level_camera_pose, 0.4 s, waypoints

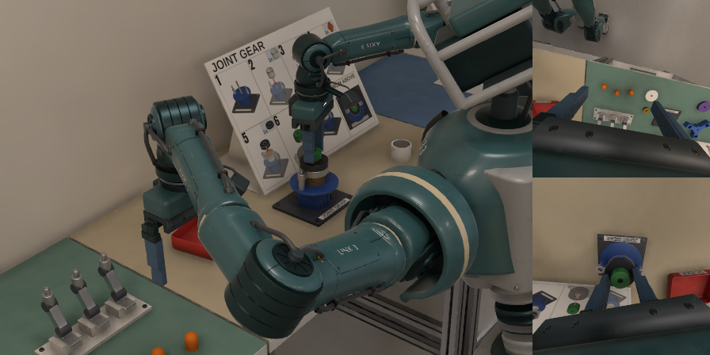R 62 838 1555, 0 100 0, -39 0 -92, 40. L -135 712 1026, 0 100 0, -65 0 -76, 110. Base. Camera 964, -2 50 87, 100 4 0
R515710639500600500461500408040 L466678507500600500435500424110 B500500500

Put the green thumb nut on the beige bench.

R515710639500600500405500470040
